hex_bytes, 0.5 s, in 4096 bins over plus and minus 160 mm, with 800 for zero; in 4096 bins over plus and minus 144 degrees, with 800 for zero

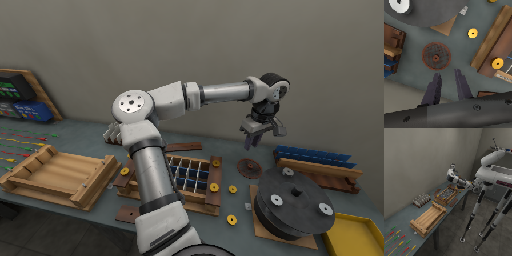R 219 387 380, -1 100 -1, -90 -1 -43, 26. Base. Camera 1410, 0 63 78, 100 0 0

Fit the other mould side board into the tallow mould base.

B102C17C88037FD6E2C2F800800800
